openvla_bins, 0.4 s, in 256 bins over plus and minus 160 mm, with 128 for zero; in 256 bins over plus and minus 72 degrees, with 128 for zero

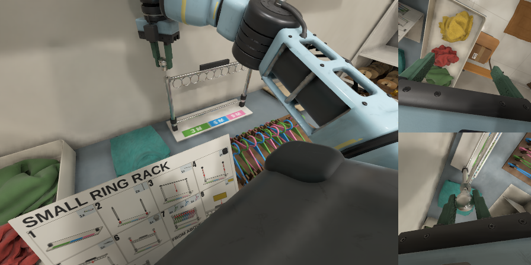R -116 -229 506, 0 68 73, 93 28 -25, 31. L -467 197 -79, 0 68 73, -80 44 -41, 110. Base. Head -37 47. Camera 538, 0 -68 -73

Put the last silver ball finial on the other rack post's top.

128 136 137 128 128 128 2 128 128 128 128 128 128 255 128 128 128 128 128
